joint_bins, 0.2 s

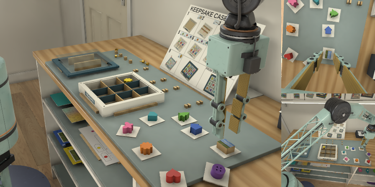R joints 96 55 64 1 62 -147, -75 -980 88, 1 2 -100, 77 -64 0, 44. Torso joints 48. Base. Camera -879 -1059 546, 84 33 -43, 37 -93 0

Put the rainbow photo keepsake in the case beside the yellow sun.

128 129 127 128 128 128 63 128 128 128 128
